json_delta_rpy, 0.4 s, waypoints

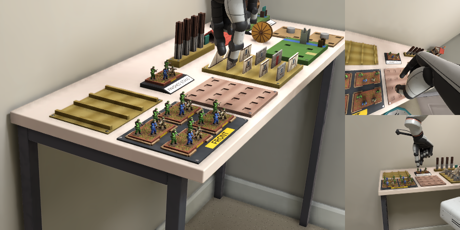R 557 53 138, -1 1 -100, 57 -82 -1, 15, tips 21 38 177, 22 87 178, 9 62 104, -14 57 92, -30 56 83. Camera 427 1264 501, 18 -90 -40, -98 -22 5

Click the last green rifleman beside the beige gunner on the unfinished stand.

{"arm": {"position": {"x": 0.1, "y": -8.0, "z": 18.0}, "rotation": {"roll": -0.4, "pitch": 0.1, "yaw": -0.1}, "grip": 0.41, "thumb": {"thumb_x": 0.0, "thumb_y": -28.7, "thumb_z": -0.1}, "index": {"index_x": -1.6, "index_y": 31.4, "index_z": 0.3}, "middle": {"middle_x": -0.1, "middle_y": -0.2, "middle_z": 1.8}, "ring": {"ring_x": 0.0, "ring_y": 0.1, "ring_z": 1.1}, "little": {"little_x": 0.1, "little_y": 0.0, "little_z": 1.1}}}
